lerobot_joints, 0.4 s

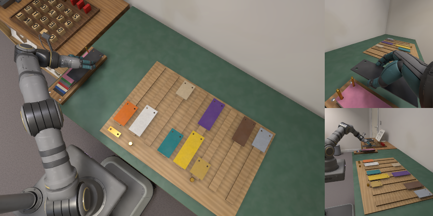R joints -43 50 26 68 108 -96 -7, 473 333 959, 66 -1 -75, 12 -99 12, 49, tips 13 6 105, 18 65 105, 4 72 106. Torso joints 511. Base. Camera 246 -173 1702, 30 17 -94, 57 -82 4
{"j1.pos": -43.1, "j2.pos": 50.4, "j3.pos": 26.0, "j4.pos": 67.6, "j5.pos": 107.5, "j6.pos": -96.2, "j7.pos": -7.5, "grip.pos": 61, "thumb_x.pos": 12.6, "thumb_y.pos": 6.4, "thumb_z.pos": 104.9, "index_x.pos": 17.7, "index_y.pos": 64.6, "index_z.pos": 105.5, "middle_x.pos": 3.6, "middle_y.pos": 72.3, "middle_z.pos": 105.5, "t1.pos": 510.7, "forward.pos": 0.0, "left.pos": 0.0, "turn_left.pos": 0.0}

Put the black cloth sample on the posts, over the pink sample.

{"j1.pos": -45.5, "j2.pos": 54.2, "j3.pos": 25.6, "j4.pos": 60.8, "j5.pos": 106.8, "j6.pos": -97.9, "j7.pos": -9.7, "grip.pos": 43, "thumb_x.pos": 12.1, "thumb_y.pos": 13.5, "thumb_z.pos": 104.8, "index_x.pos": 17.7, "index_y.pos": 64.4, "index_z.pos": 105.5, "middle_x.pos": 3.3, "middle_y.pos": 65.8, "middle_z.pos": 104.7, "t1.pos": 510.6, "forward.pos": 0.0, "left.pos": 0.0, "turn_left.pos": 0.0}
